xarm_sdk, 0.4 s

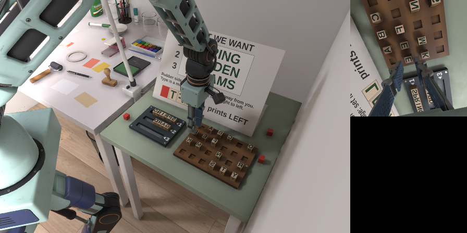R 494 178 64, 0 0 -100, -71 -70 0, 28. Base. Camera 316 -364 673, 14 69 -71, 98 -21 -1
arm.set_servo_cartesian([494.3, 177.6, 63.6, -180.0, -0.3, -45.5])
arm.set_gripper_position(174)
base.move(0.0, 0.0, 0.0)

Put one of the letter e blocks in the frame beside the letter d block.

arm.set_servo_cartesian([492.8, 177.7, 42.2, -180.1, -0.3, -45.5])
arm.set_gripper_position(177)
base.move(-0.1, 0.1, 0.0)
